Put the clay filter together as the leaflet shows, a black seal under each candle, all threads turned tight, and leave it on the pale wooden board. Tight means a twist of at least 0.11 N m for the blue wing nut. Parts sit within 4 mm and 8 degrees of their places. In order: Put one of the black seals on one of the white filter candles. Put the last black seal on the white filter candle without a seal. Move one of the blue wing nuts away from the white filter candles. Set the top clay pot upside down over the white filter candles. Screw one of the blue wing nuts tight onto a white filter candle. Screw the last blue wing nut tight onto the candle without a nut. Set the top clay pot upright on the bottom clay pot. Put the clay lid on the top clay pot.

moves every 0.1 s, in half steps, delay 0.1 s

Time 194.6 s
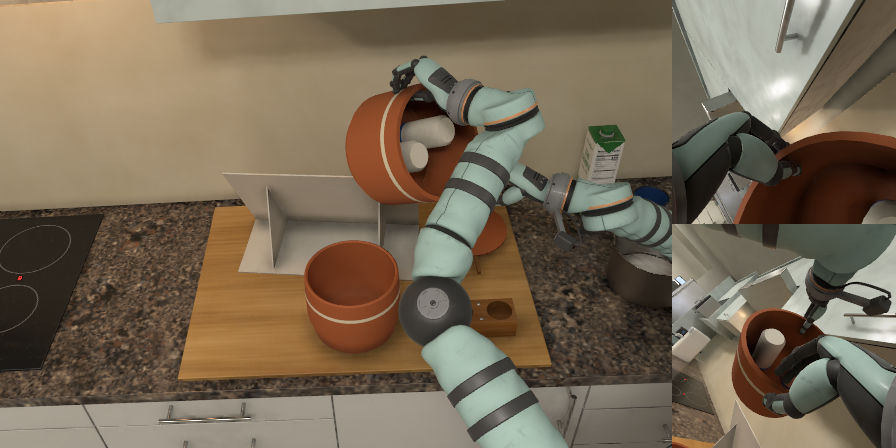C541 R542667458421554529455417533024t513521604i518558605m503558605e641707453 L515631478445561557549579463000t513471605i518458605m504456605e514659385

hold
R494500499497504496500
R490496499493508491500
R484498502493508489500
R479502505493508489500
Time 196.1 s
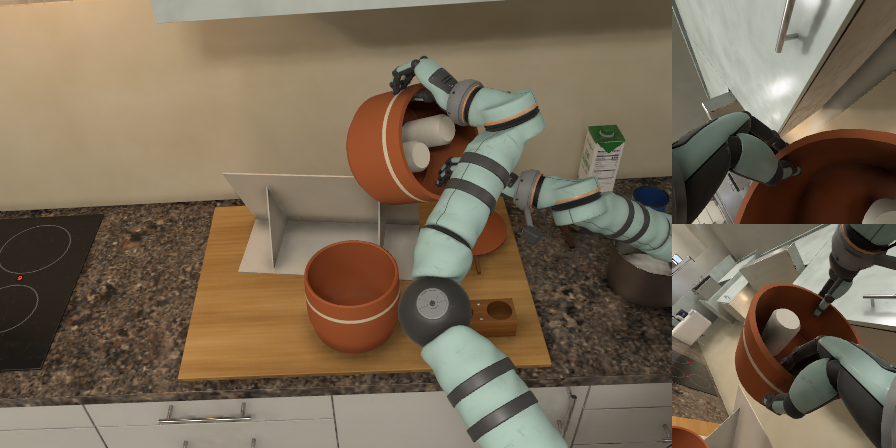C541 R533671464427561531451422540024t513521604i518558605m503558605e633704452 L515631478445561557549579463001t513470605i517458605m503456605e514659385

R496502499
Rt500502500i500499500m500498500
Rt500504500i500497500m500496500
hold
Rt500504500i500497500m500496500
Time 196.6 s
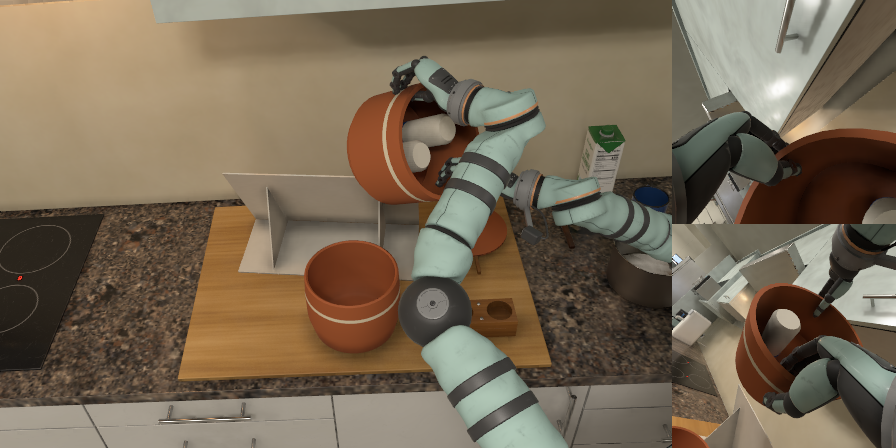C541 R533671464427561531451422540018t513524604i518555605m503554605e633704452 L515631478445561557549579463001t513470605i517458605m503456605e514659385

Rt500503500i500497500m500496500
Rt500503500i500497500m500496500 Lt507459473m501507496
Rt500503500i500497500m500496500
Rt499503500i500497500m500496500
Rt499503500i500497500m500496500
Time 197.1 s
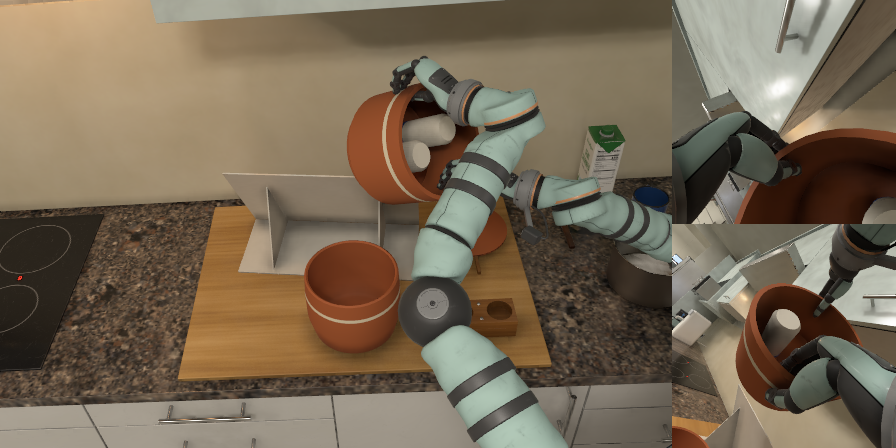C541 R533671464427561531451422540009t513528604i518551605m503549605e633704452 L516631478445561557549579463001t513470605i517458605m504456605e514659385

Rt500504500i500497500m500496500 Lm500509496
Rt500504500i500496500m500501500
Rt500499500m500501500
Ri500496501 Lm499510495
Rt501507498i500497499m500497499
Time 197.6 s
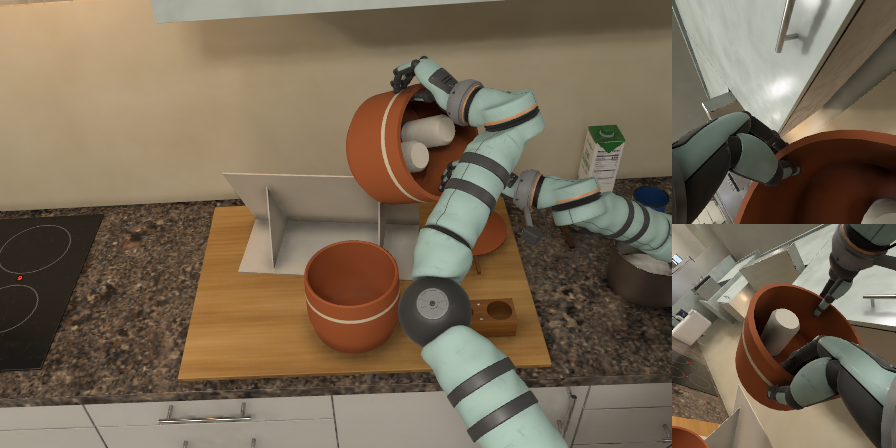C541 R533671464427561531451422540006t512529605i518548606m503548605e633704452 L515631478445561557549579463001t513470605i517458605m505456605e514659385

Rt503522491i499488494m501493497
Rt505534482i499480488m501488494 Lt508459473i498518490m501507496
Rt505536478i498478486m501488493
Ri499478488
R496502499498500500500 L499496496500500498500
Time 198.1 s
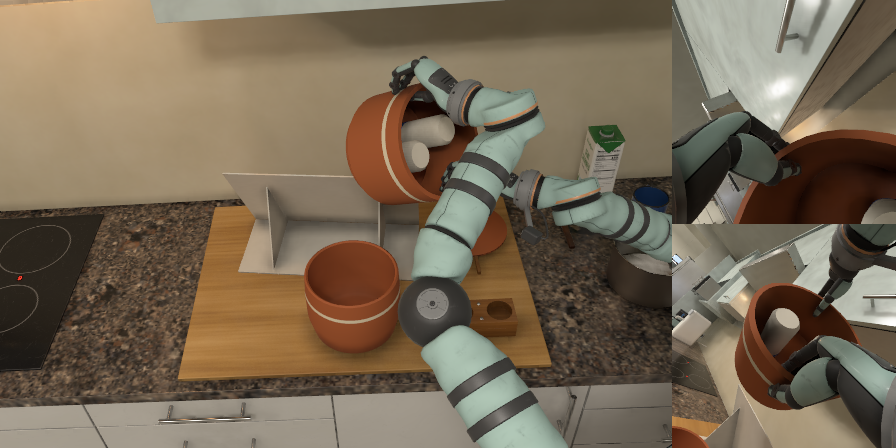C541 R533671464427561531451422540000t513533604i517545604m505546604e633704452 L515631478445561557549579463000t513470605i518458605m503456605e514659385

R499504496497498496500i498479488 L495500495497500496500i497517491
R499508492495496493500m498488494 L491508495493498491500
R500514488490494487500 L482522496490494487500
R502518484483492479500 L476534495485490480500e536490515
R502520482481488475500 L471542492481488475500
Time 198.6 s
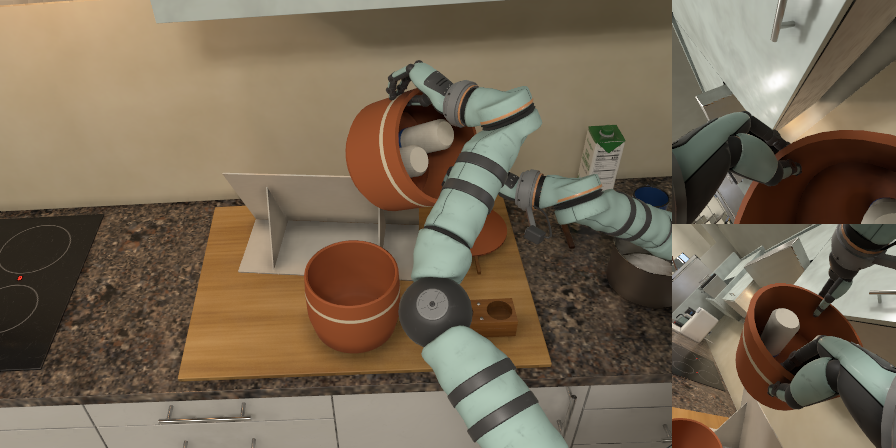C541 R534674462431569524444429543000t514533604i518546604m505546604e634700453 L513636478449569551557572460001t513470605i519458605m504456605e515660386

R502520482479486473500 L465548489479488473500t505462477i497523486m501512493
R502518482479488473500 L463550489479488473500
R500520484481488473500 L465554487482486471500
R498520484482486471500 L466556485482486471500
R496518485482486471500 L464558485482488471500
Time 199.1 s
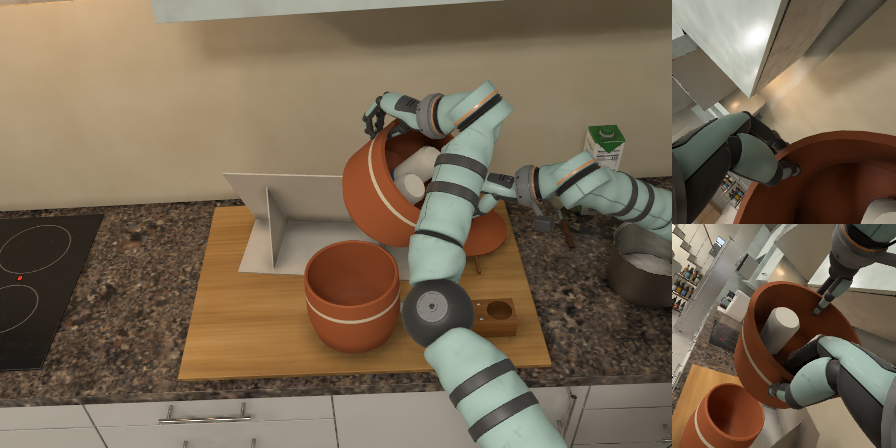C541 R535681456452588500422458546000t513533604i518546604m505546605e633691454 L503654474466589529579544457000t512470605i517458605m501457604e515664388

R494516487484486470500 L464558483484486470500
R494516487484486470500 L464562481484486468500
R491518489486488470500 L465564477484486468500
R489518490486488470500e508484501 L467564477486486470500e505512507
R485518490486486470500e487466494 L467566477488488468500e501516504
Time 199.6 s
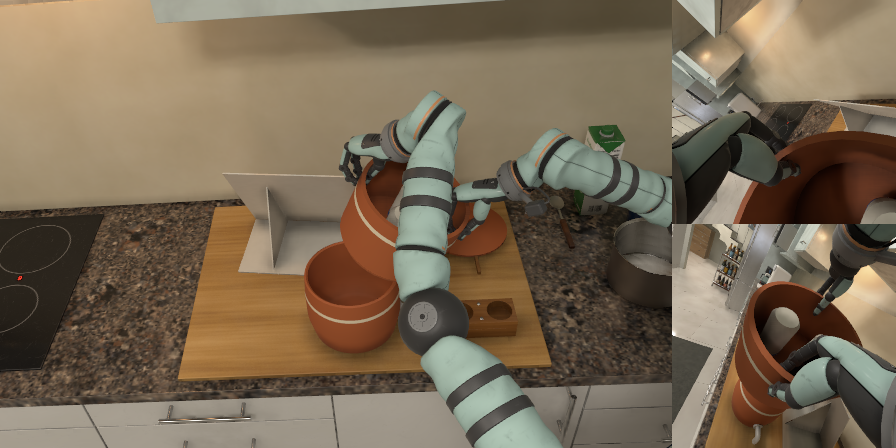C541 R535686452477596483409485540001t513533604i518546604m505546605e626683452 L495671469488598514591516463000t512470605i517458605m501456605e513670388

R483516492488486468500e480468487 L467566475488488468500e499518506
R483514492490488470500 L471562476488488470500e504504503
R483518494492490473500i498480489m499487493 L475560476490488472500i498524485
R486508496494492481500 L482538483493492479500
R490502499497494490500 L489522490496496487500
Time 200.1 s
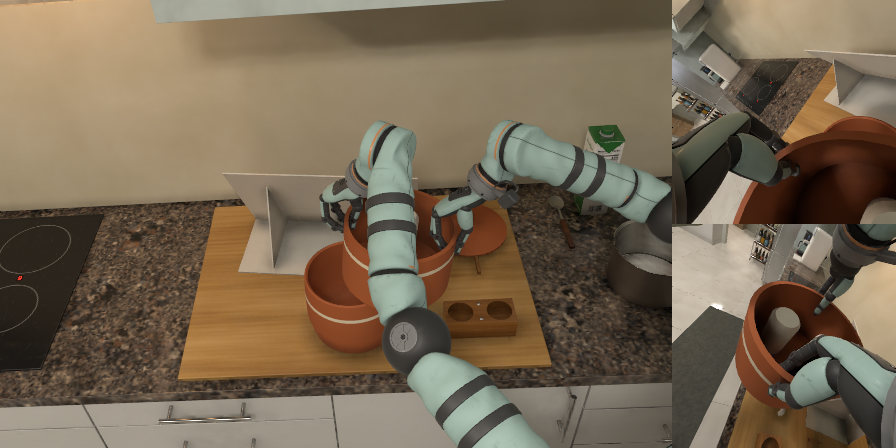C541 R533691449506596472405514529001t513533604i518546604m505546605e614676445 L489689463514599504596488473000t512470604i517458605m501456605e508676386

R494502499 L497508496
R496498501500500498500 L498500498500498498500
L498496500
hold
hold
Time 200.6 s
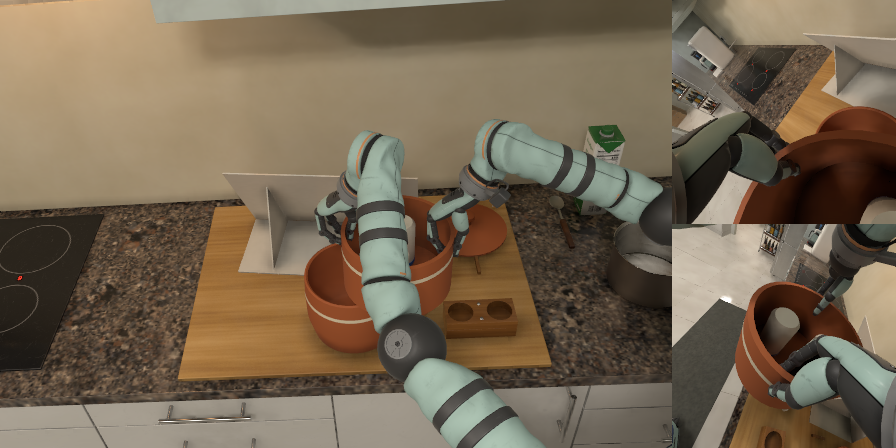C541 R532692449509595472405517527001t513533604i518546604m505546605e613676444 L488691462517598504596484475000t512470604i517458605m501456605e508677386

hold
B507500501
R496498499 B520500503
L495502507498500498500 B533500504
B542499505
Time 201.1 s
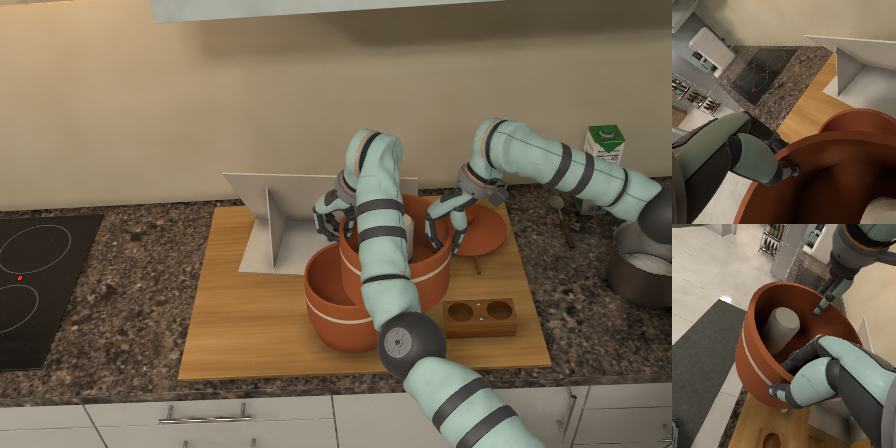C541 R530691451509596473405517527001t513533604i518546604m505546605e608676451 L486689463516599504596485475000t512470604i517458605m501456605e504677393

L486508526 B546498505
R489502519 L493500523 B546498504
L501490510 B542498504
B533498503
R503482464t506535478m499486491 L503480460 B521499502
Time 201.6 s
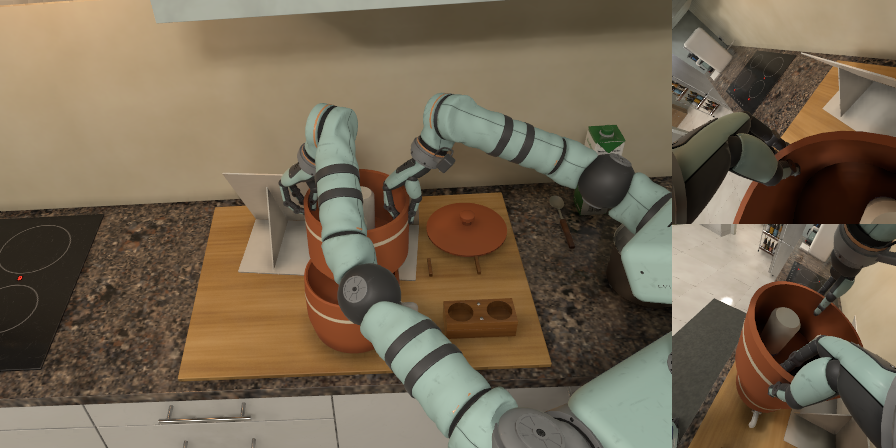C541 R514694479510595470405518525001t513533604i518546605m505546605e595675472 L470693492517598502596483478000t512470604i518458605m501456605e491676411

L502478442
hold
R503490476
L508502489
hold
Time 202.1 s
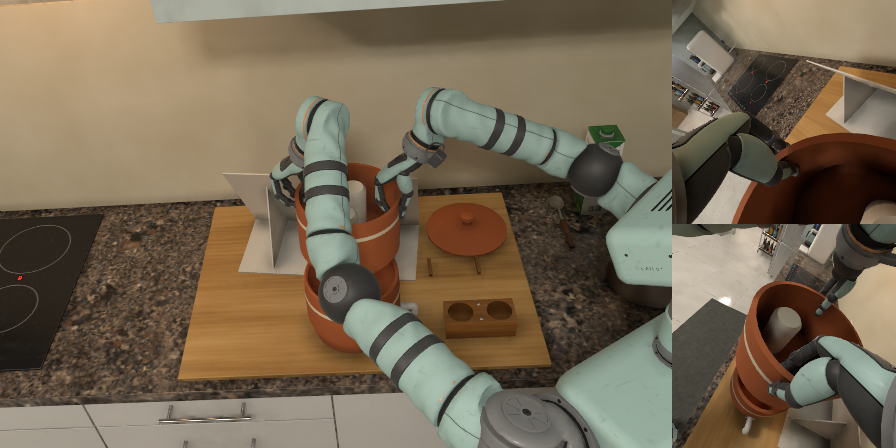C541 R513691473510596473405517525001t514534604i518547605m506547605e593675473 L468690486517598504596485477000t512470604i518458605m501456605e488678410

hold
L496500499
Rt505534478i498480489m498484490 L498492486
hold
hold
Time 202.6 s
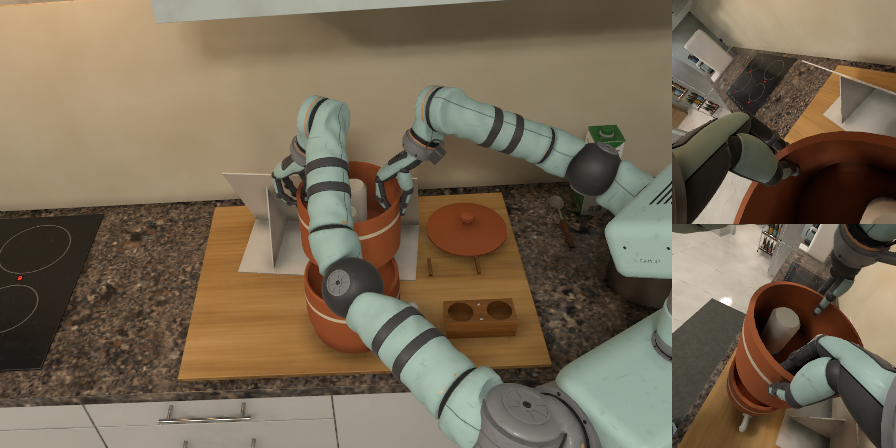C541 R512693478510595472405518525001t514534604i518547605m505547605e593675473 L468691490517598503596484478000t512470604i518458605m501456605e487678411

R503500496502498500500m500485491 L502490482500498498500
R499508506500494500500 L498498488500494498500
R496520512500486498500 L494516485500486498500
R494532513501480496500i498480490m502486492 L489532478500480498500
R492542513501476496500 L488542470502476498500
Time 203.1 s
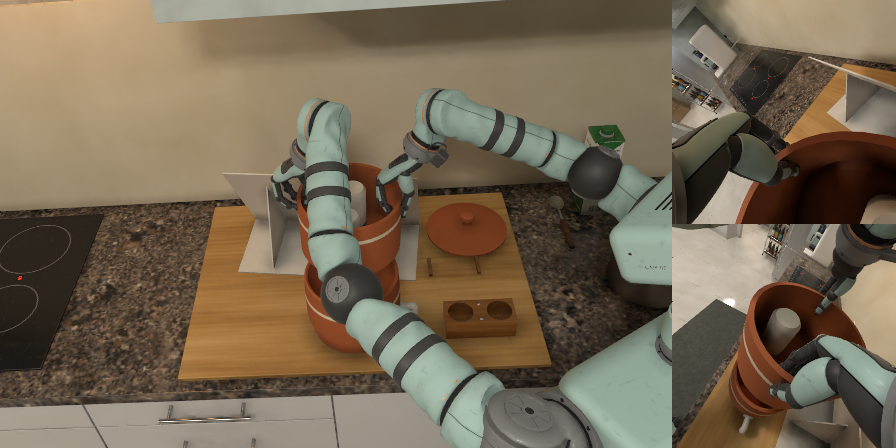C541 R513696479513596474403517515001t512533604i518546605m501548605e592678472 L467695486517598506598484487000t512470604i518458605m501456605e485682409

R492548513503476496500 L490546466503474496500
R497540508502484498500 L494538473501482496500
R500526502500492498500 L498524484500492498500
R502516500 L501512490500496498500
R502508500 L501504492
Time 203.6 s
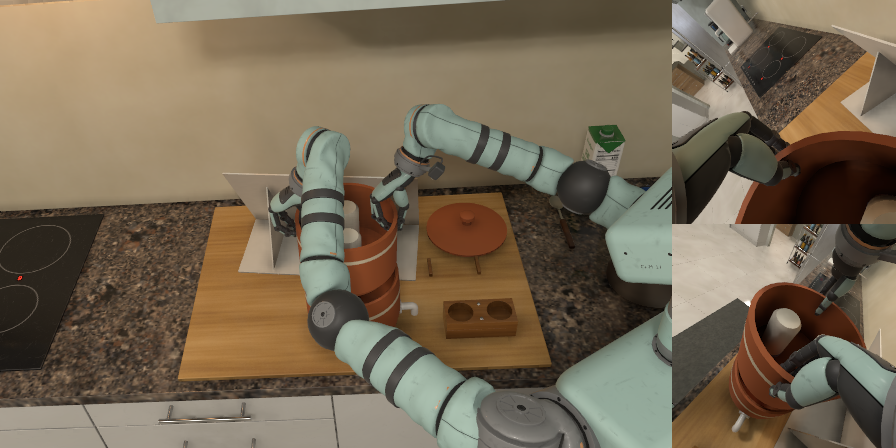C541 R512706481517596476402518502001t512533604i517547605m501548605e590683471 L465704483516598509599484500000t512470604i518458605m501456605e482690406

L501498494
hold
hold
Lt505461477m503512493
L499494492
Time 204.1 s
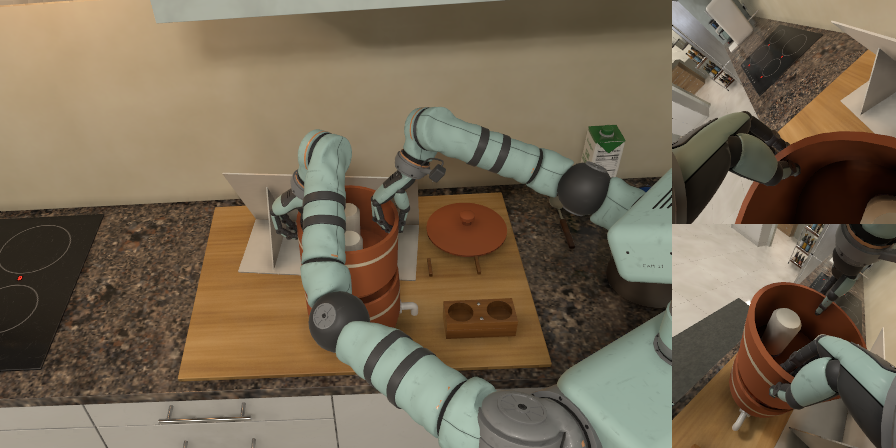C541 R512707481517596476402518502001t512533604i517547605m501548605e590683471 L466705483516598509599484500000t512470604i518458605m501456605e482690406

hold
Lm500511494
hold
hold
L499496494
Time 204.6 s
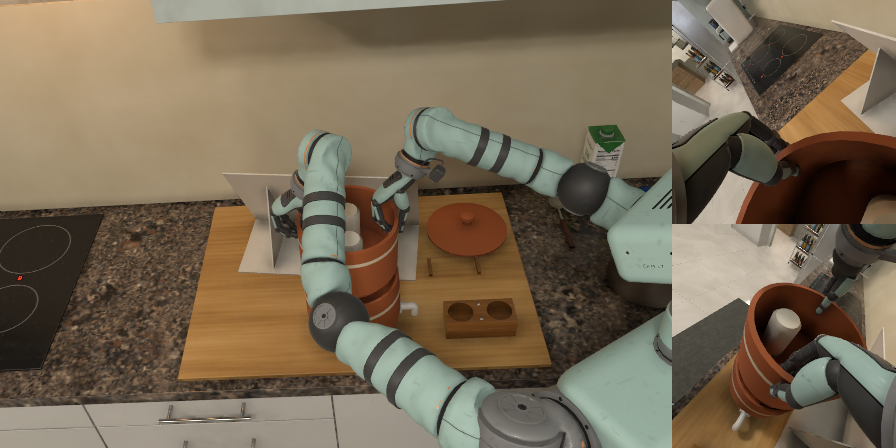C541 R512707481517596476402518502001t512533604i517547605m501548605e590683471 L466705483516598509599484501000t512470605i518458605m504456605e482690406

L499498494501500496500
R498498500501502494500 L499500494499500494500
R498498502499502492500 L499502496499502492500
R498498502499500492500 L498506498499502492500
R498500502499500492500 L499506496499500494500
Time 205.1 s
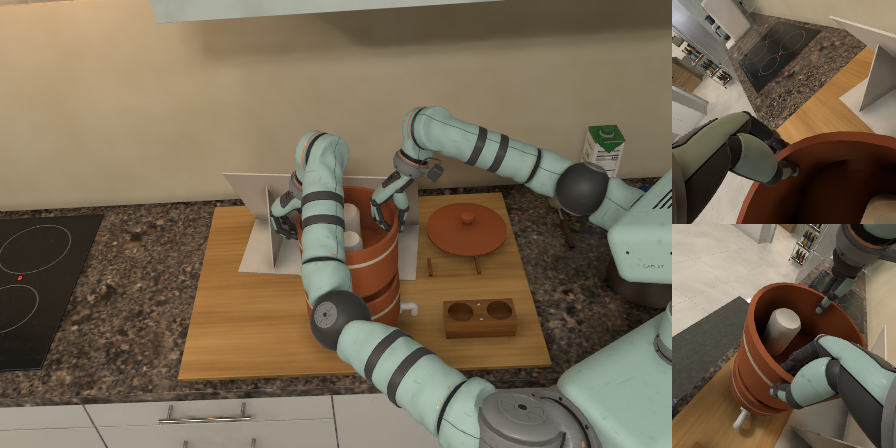C541 R512707482520595475402521502001t512533604i517546605m501548605e587682469 L466707483520598508598480500000t512470605i518458605m504456605e483690407

R498502500i499480489m503484491 L499506494499500496500
R498506498 L499506492
R498508498 L499506492t506461476
R499506496 L499504492
R501502496t504534479m499484490 L501502492
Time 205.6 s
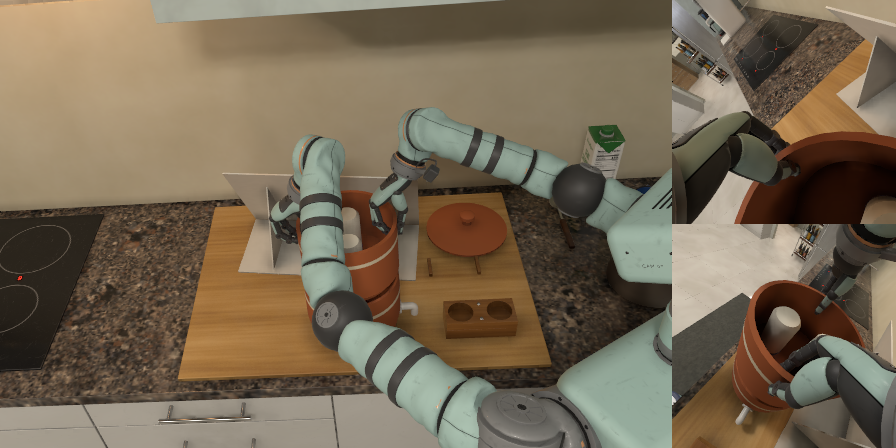C541 R512709482522594475403523502001t514534604i518547605m506547605e587682469 L465710484521597507598478501000t512470605i518458605m504456605e483691407

R500500498
L499496494
R499498496
Ri499480490m502484491
hold
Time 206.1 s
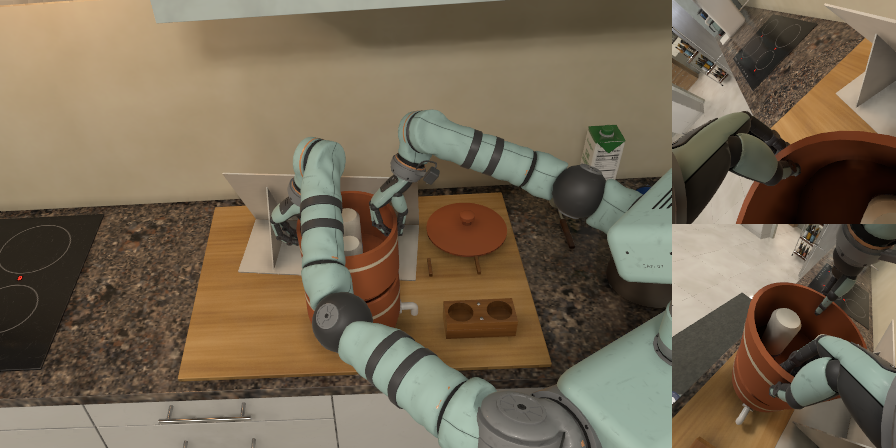C541 R512710482522594475403523502001t512534604i517547605m502548605e587683469 L465711484521597507598478500000t512470605i518458605m504456605e483691407

hold
R500498498 L499496492
R498502498 L499498492
R498506498500500500500 L499502492
R499510496 L499506492
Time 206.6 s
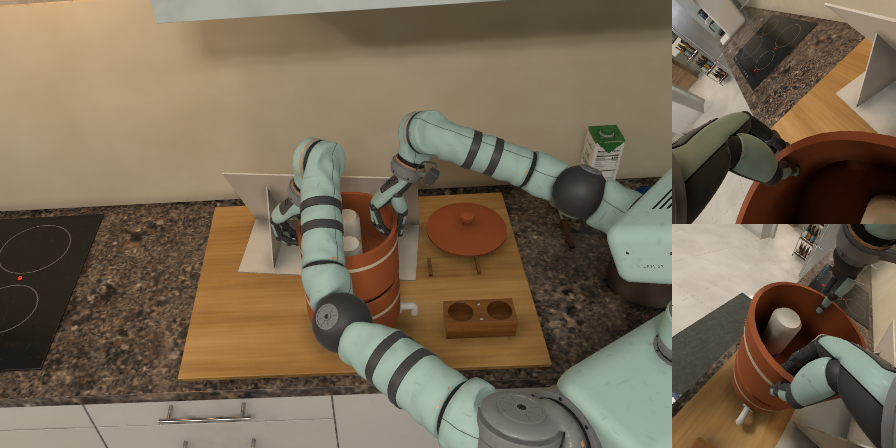C541 R512711482522594475403523502001t512534604i516547605m503548605e587684469 L465711484521597507598479500000t512470605i518458605m504456605e483692407

R499512496500502500500 L499508492502500500500
R499512496 L499506492
R499508496500500500500 L499502492500500500500
R499504496 L499500492
hold
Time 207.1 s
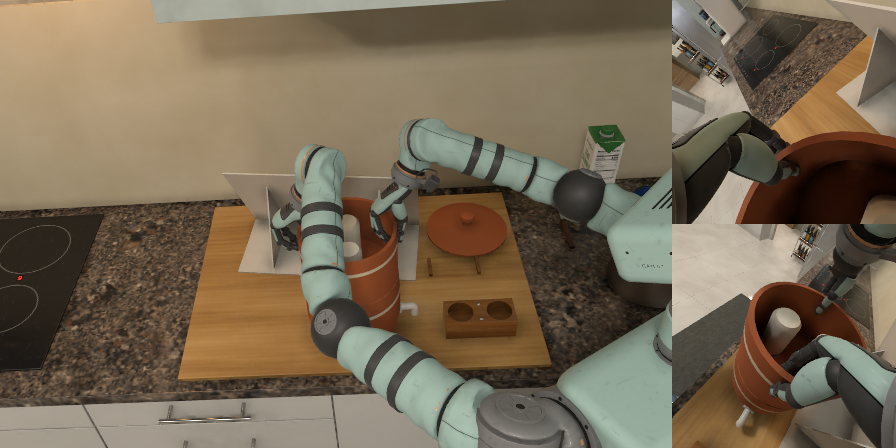C541 R511714482520595475402521502001t512534604i516547605m503548605e588686470 L465714483520598507598480501000t512470605i518458605m504456605e483694406

hold
R498498498
hold
Rt505528485i500483492m501487493 L501506494t505467483i498520489m500509496
Rt502512496i500493498m501495498 Lt502486496i499508497m500503499
Rt501500500i500501500m501500500 Lt500501500i500499500m500499500
Rt501499500i500501500m501501500 L499506494t500501500i500499500
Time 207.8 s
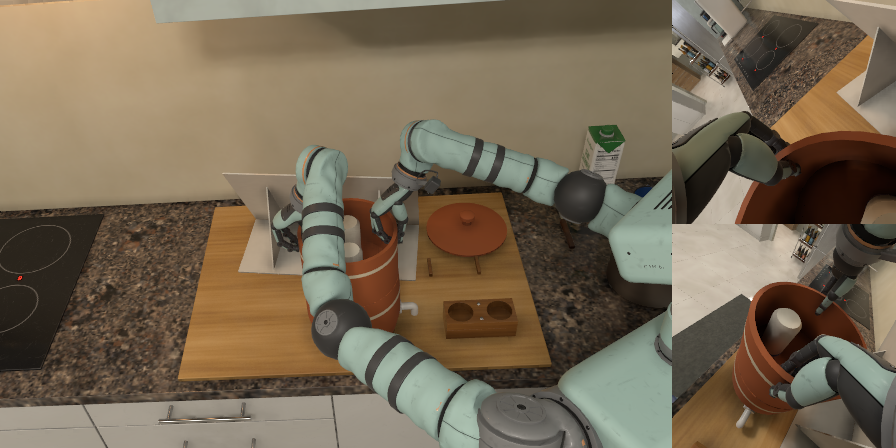C541 R512714482520595475402521502002t512533604i517548605m502548605e588686470 L465714483520598507598480501002t512471605i517457605m503455605e483694406

Rt500498500i500501500m500502500 Lt500501500i500498500m500498500
Rt500498499i500502499m500502499 Lt500501500i500498500m500497500
Rt500494499i500505499m500505499 Lt500504499i500494500m500494500
Rt500490500i500510500m500509500 Lt500509499i500488500m500490500
Rt501491501i501508501m501507501 Lt500508499i500488500m500490500
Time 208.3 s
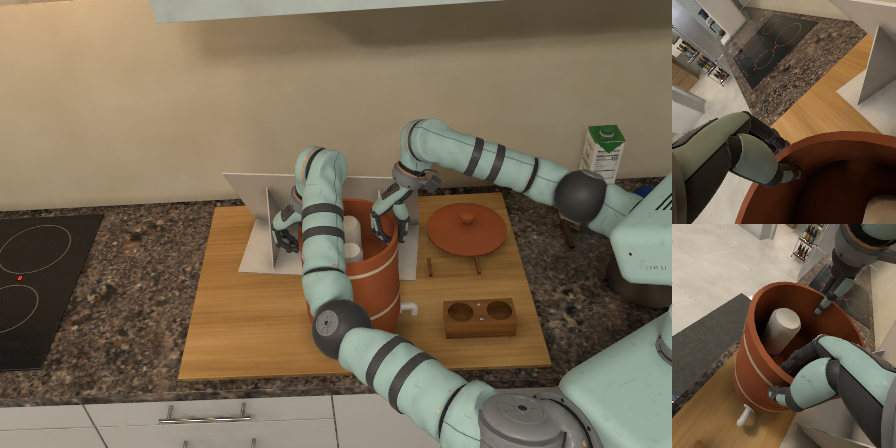C541 R512714482521594475402522502011t512528603i517552605m503553604e588686470 L465715483520598507598479501010t512474605i518453605m503450605e483694406

Ri501504501 Lt500504500
hold
hold
hold
R496494499 L499496496
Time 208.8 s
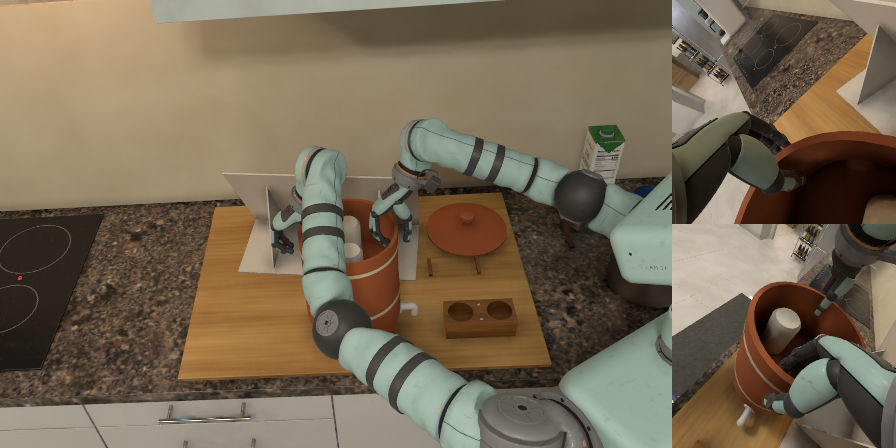C541 R512714482521594475403522502025t513521604i518558606m504558605e588686470 L465715483520598507598479501026t512480605i518442605m503442605e483694406

R496488499 L499490496
R496476499 L499476494502500500500
R496462499 L499464494
R496452503 L499454494
R495448507 L499450492
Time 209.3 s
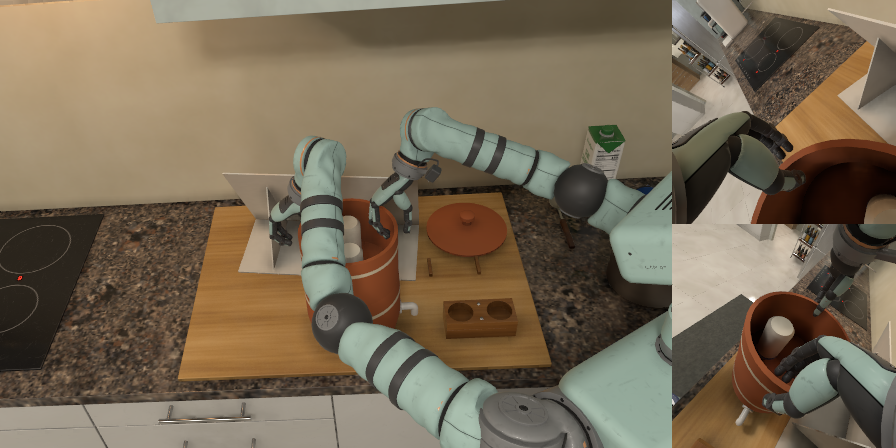C541 R512705482521594475402522502025t513521605i518558606m504558605e586680468 L465706483520598508598480500026t512480605i518442605m503442605e483689407

R495458507 L499460492
R493472505 L499474492
R494486503 L499490494
R494496501 L499500496
hold
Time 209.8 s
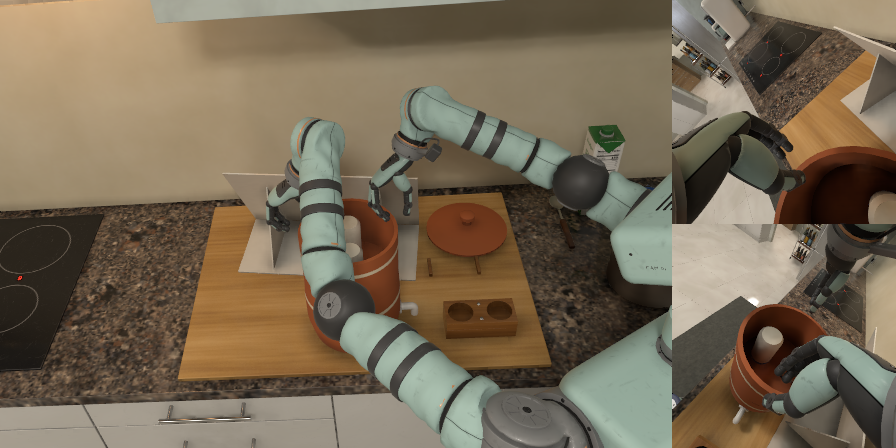C541 R512699484521594475403522502025t513521605i518558606m504558605e584675465 L465699482520598508598480500026t512480605i518442605m503442605e484685408

hold
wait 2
L501502494
R494498499 L503502494
L503502494
hold
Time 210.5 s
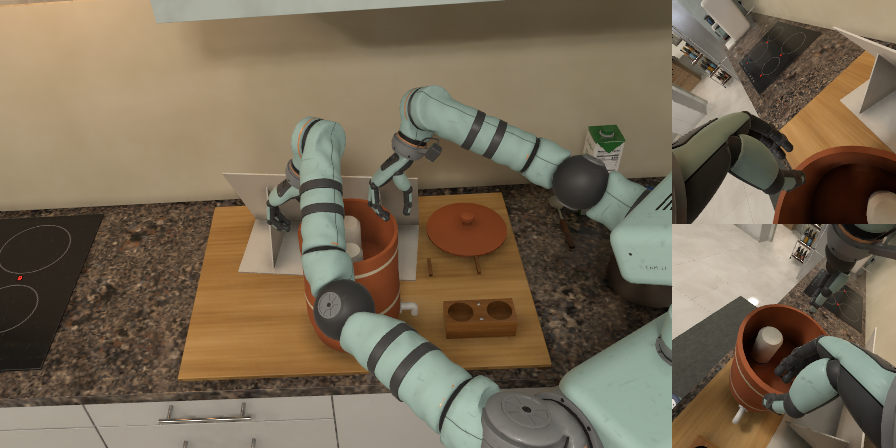C541 R512698484521594475403522502025t513521605i518558606m504558605e584675465 L466699482520598508598480500026t512480605i518442605m503442605e484685408

L499502494
hold
R496498503t500496500i500504500m500504500 L499502494500502500500
R503496510500504502500t500491500i500509500m500509500 L499500494500506500500
R515492520500510502500t500487500i500513500m500513500 L497496492500514502500
R531488537500514502500 L496490487499524504500
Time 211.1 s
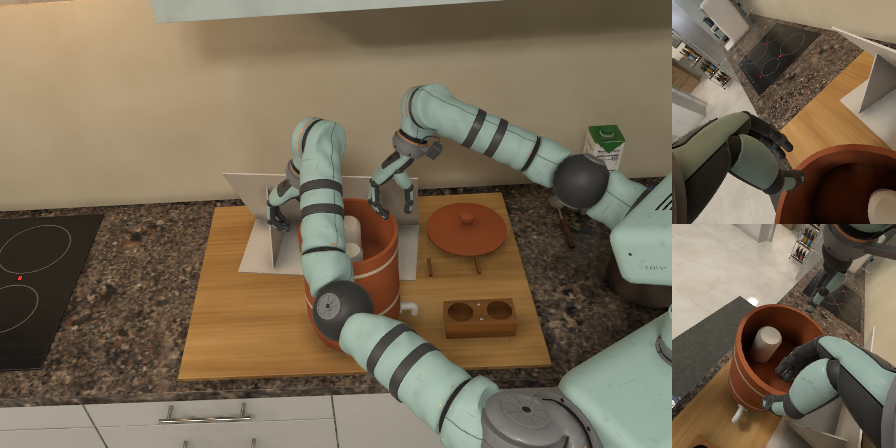C541 R514697486519595474402521506040t513513605i518566606m504566606e587675468 L465699482520598506598481495026t512480605i518442605m503442605e483685407

R544490546499518504500 L496488483499530504500
R550494549499522504500 L495488479499534504500
R554502550499524504500 L495490475499536504500
R556510550499524504500 L498490469501536504500
R556518548499524504500 L501492466501536504500
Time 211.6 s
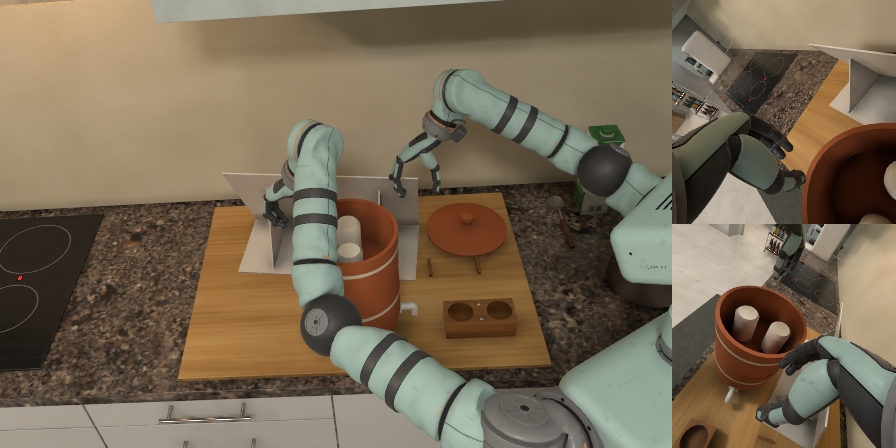C541 R529697500509595471405517526051t513507605i518571606m504572605e604680480 L465695476515599500592486464026t512480605i518442605m503442605e476689400

R556526548499524506500 L503494464501536504500
R556532550499524506500 L507494461501534504500e488492484
R554538550499526504500 L512496455501534504500
R550544549501528504500 L517498450501536504500
R544550550501528506500 L521500446501536504500
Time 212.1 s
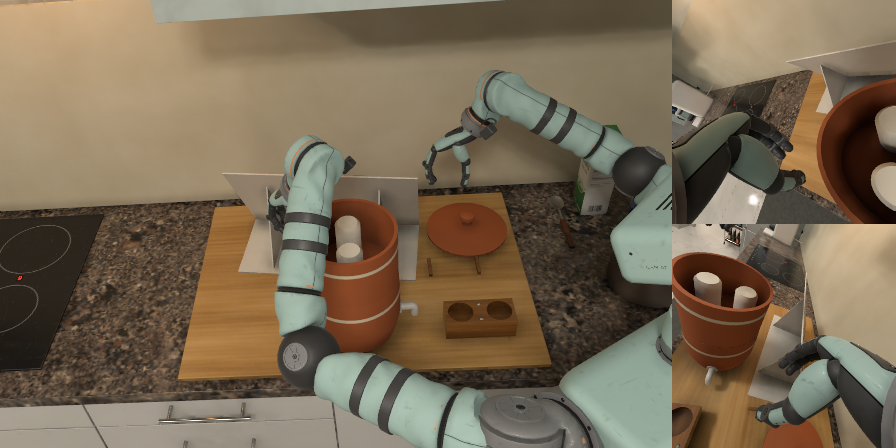C541 R543705513498595470412512547051t513507605i518571606m504572605e623689486 L468692466509600498577492437026t512480605i518442605m503442605e468693387

R537556553501528506500 L526500443502536502500
R531564557503530504500 L533502438502536502500e492502483
R526570558503532504500 L537504434502534502500e492500481
R520576559503532506500 L541504435502532502500e492494481
R516580561503530506500 L543506437502530502500e494492485
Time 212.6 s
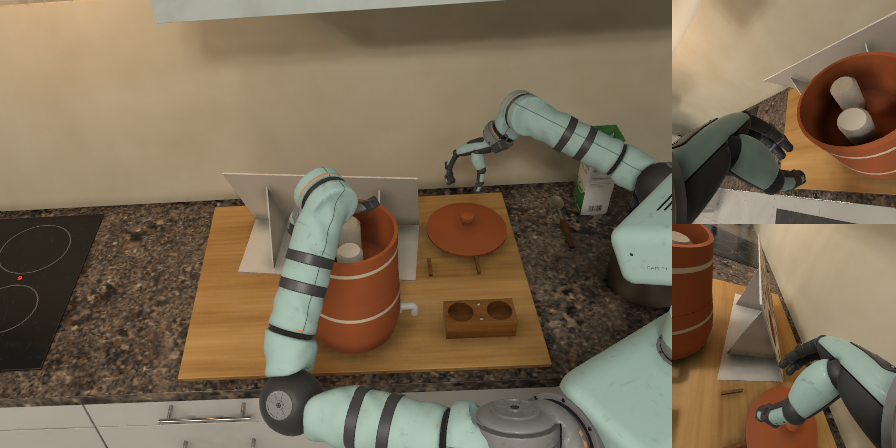C541 R552724532482595475431506572052t513507605i518571606m504572605e633700487 L478691448502600499550498413026t512480605i518442605m503442605e463698373

R514582558503528504500 L540508443500526500500e497486494
R513580554505524505500 L535506450500522498500e498482500
R512572548505520505500 L528506459500518498500e499480508
R511564538504518503500 L520508468498514498500e500478516
R510554530502514502500 L515506476498510498500e501476522
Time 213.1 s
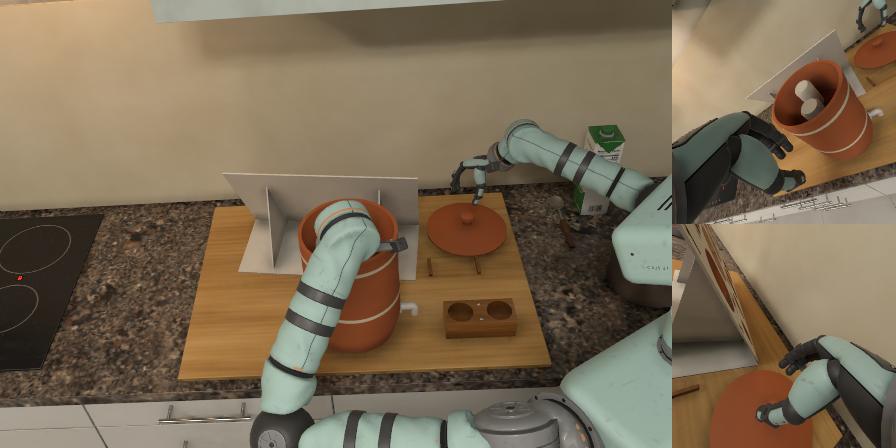C541 R556743547474595482447501585052t513507605i518571606m504572605e631709485 L487692437500600500533500405026t512480605i518442605m503442605e462701364

R509540521502510502500 L511504481500508500500
R507528511502506500500 L504506486
R504516503502504500500 L501506490500502498500
hold
R499500494 L496504497500502498500
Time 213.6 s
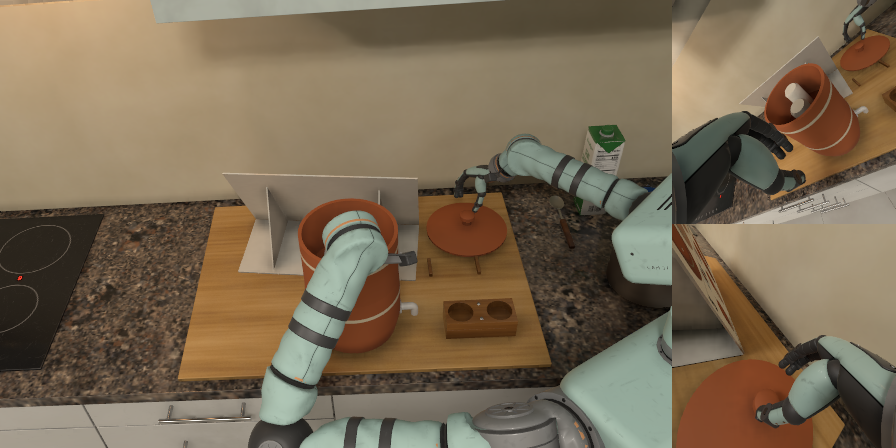C541 R558751552472595485453500588052t513507605i518571606m504572605e630711484 L490693434499600500528500404026t512480605i518442605m503442605e462701362

hold
hold
R499500494
hold
R501500492
hold
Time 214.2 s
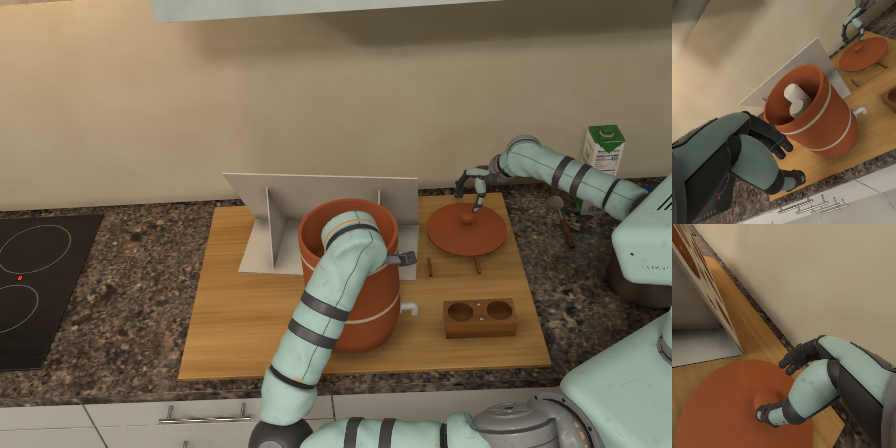C541 R558751552472595485453500588052t513507605i518571606m504572605e630711484 L490693434500600500527500404026t512480605i518442605m503442605e462701362

hold
R501506494
R503516492500500498500
R503528492
R503536494
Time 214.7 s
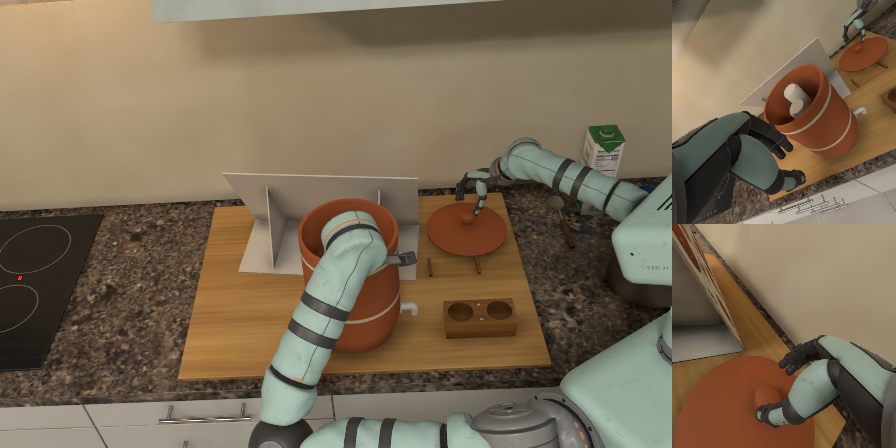C541 R559755552472595485453500588052t513507605i518571606m504572605e630713483 L490693434500600500528500404026t512480605i518442605m503442605e462701362

R503536494
R501530492
R499520492
R499512492
R499506492
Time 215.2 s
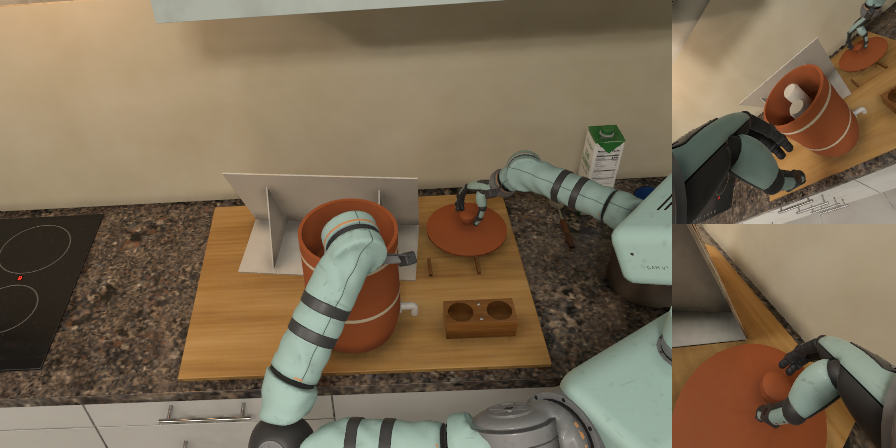C541 R559762552472595485453500588052t513507605i518571606m504572605e629716482 L490693434500600500527500404026t512480605i518442605m503442605e462701362

hold
R501500494
hold
Rt500504500i500499500m500497500
Rt500506500i500496500m500495500
Rm500495500
Rt500505500i500496500m500495500
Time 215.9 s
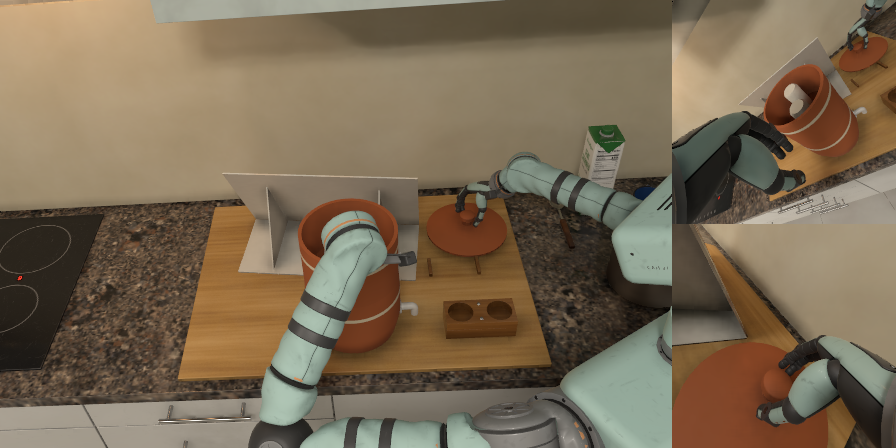C541 R559762552472595485453500588045t513511605i518569606m504568605e629716482 L490693434500600500527500404026t512480605i518442605m503442605e462701362

Rt500504500i500495500m500495500
Rt500504500i500495500m500495500
Rt500504500i500495500m500495500
Rt500504500i500494500m500495500
Rt500504500i500494500m500494500
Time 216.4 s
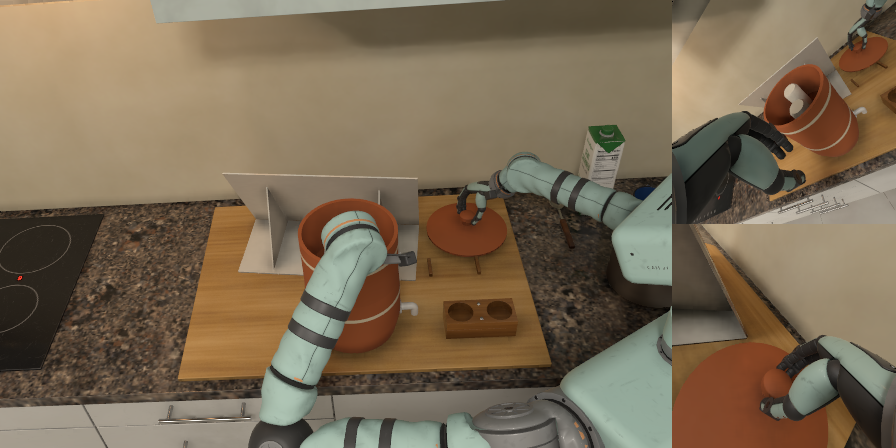C541 R559762552472595485453500588032t513517605i518562606m504561606e629716482 L490693434500600500527500404026t512480605i518442605m503442605e462701362

Rt500501500i500498500m500499500
R499500492t501515496i500490497m500495498
Rt503530490i499480494m500490496
Rt504538483i499474490m500486494
R499496494
R499490494t504538482i499473489m501485494
R501482494t505537483
R501474494
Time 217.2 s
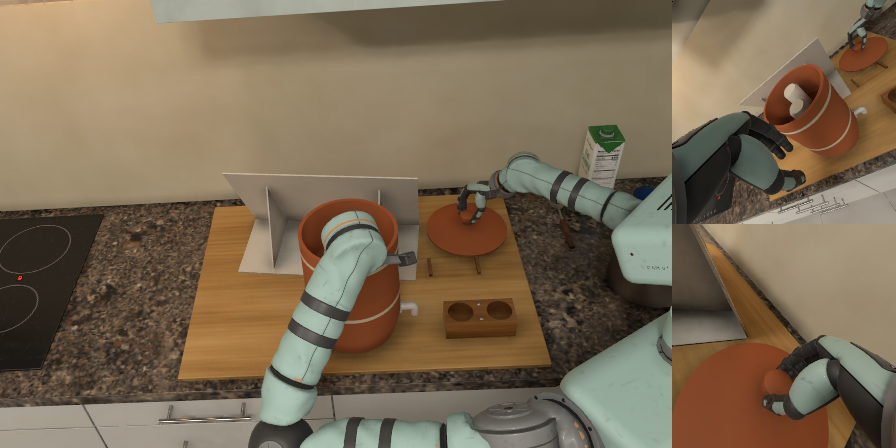C541 R559762552473595485453500588027t513520604i517560605m503560605e630715482 L490693434500600500528500404026t512480605i518442605m503442605e462701362

R499458492
R499444492
R499450494
R499468494
R501484494
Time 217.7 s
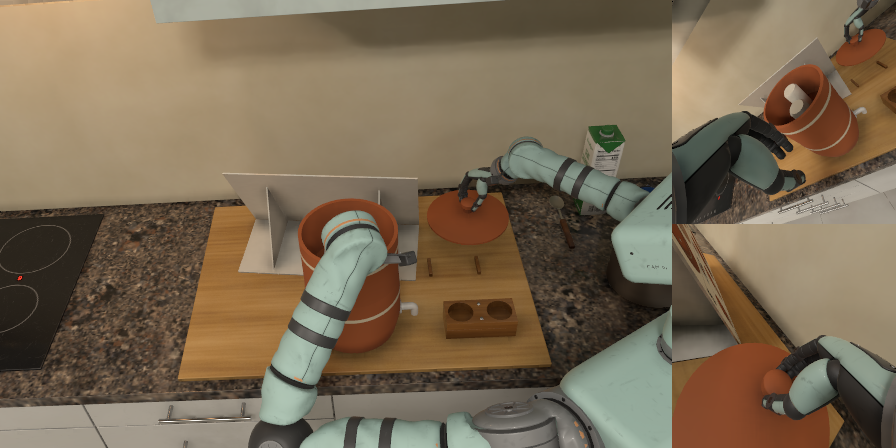C541 R559751552472595485453500588027t513520604i517560605m503559605e631711484 L490693434500600500528500404026t512480605i518442605m503442605e462701362

L496504497
hold
R499498494
R499494492
R502484488
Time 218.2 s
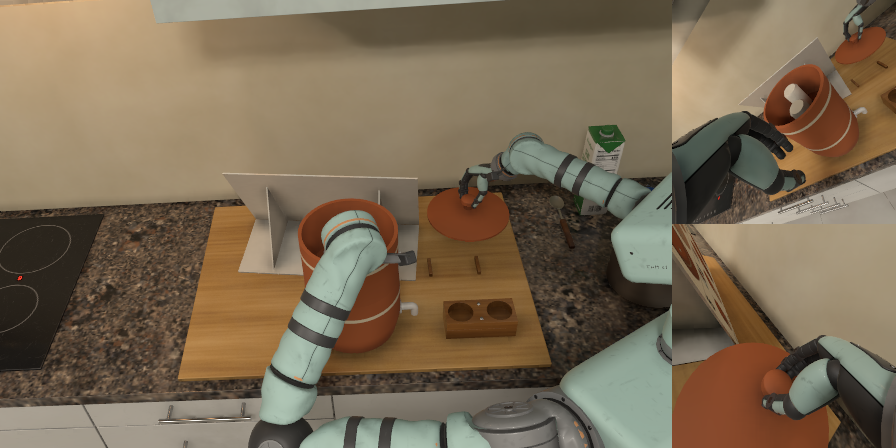C541 R559750552472595485453500588027t513520604i517560605m503559605e632711484 L490693434500600500527500404026t512480605i518442605m503442605e462701362

R506470483
R510446471e547482508
R515424462e557472510
R516412456498502500500e555468507
R513406451
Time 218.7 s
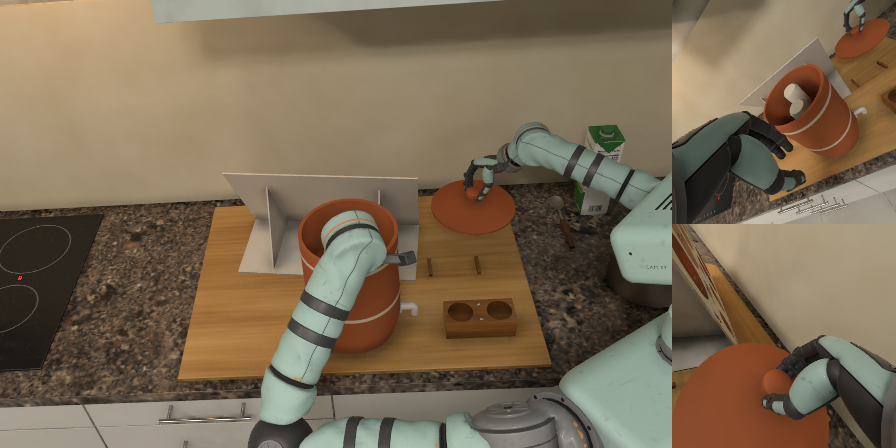C541 R562737546472595486454500589027t513519604i517560605m503559605e641705486 L490693434500600500527500404026t512480605i518442605m503442605e462701362

R507406448
R503406446 L495504495
R497408445
R492410442
R482414437
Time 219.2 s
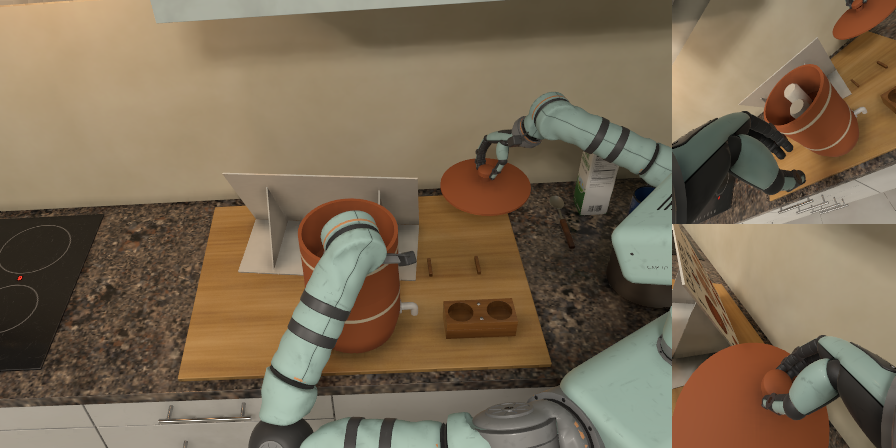C541 R564709531472595486454500589027t513519604i517559605m503559605e647693487 L490693434500600500528500404026t512480605i518442605m503442605e462701362

R474418436t504538482
R466422435496498499500
R456428434
R447434432
R438444433
